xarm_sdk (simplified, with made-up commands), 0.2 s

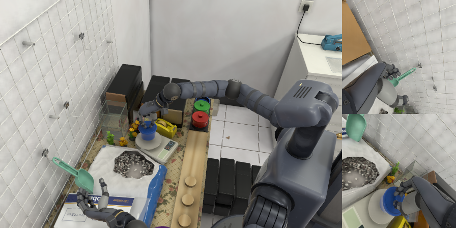R 657 -59 141, 0 0 -100, 91 41 0, 12, tips 15 33 124, 24 57 125, 6 63 126, -10 43 56, -22 42 51. L 594 364 239, 76 -63 16, -63 -65 43, 60, tips 15 -9 124, 21 -84 125, 4 -84 125, -12 -84 121, -27 -87 109. Base. Camera 125 691 1044, 36 -65 -67, -86 -50 3
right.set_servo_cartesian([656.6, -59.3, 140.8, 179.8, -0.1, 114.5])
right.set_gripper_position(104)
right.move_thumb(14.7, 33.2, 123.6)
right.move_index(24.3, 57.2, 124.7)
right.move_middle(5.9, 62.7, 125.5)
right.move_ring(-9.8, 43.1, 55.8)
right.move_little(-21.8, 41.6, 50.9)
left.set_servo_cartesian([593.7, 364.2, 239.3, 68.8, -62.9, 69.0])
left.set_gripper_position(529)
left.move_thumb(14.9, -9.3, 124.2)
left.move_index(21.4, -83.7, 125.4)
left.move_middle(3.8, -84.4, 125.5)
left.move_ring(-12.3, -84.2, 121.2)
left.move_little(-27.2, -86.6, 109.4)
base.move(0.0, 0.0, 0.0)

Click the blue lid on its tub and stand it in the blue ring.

right.set_servo_cartesian([656.8, -59.3, 144.1, 179.8, 0.0, 114.5])
right.set_gripper_position(0)
right.move_thumb(15.7, 45.7, 119.6)
right.move_index(22.7, 52.3, 122.6)
right.move_middle(5.8, 54.1, 122.3)
right.move_ring(-9.9, 42.7, 55.8)
right.move_little(-21.4, 41.6, 50.8)
left.set_servo_cartesian([594.2, 364.1, 238.5, 68.9, -62.9, 68.9])
left.set_gripper_position(530)
left.move_thumb(15.0, -9.2, 124.2)
left.move_index(21.4, -83.8, 125.4)
left.move_middle(3.9, -84.5, 125.5)
left.move_ring(-12.3, -83.6, 121.2)
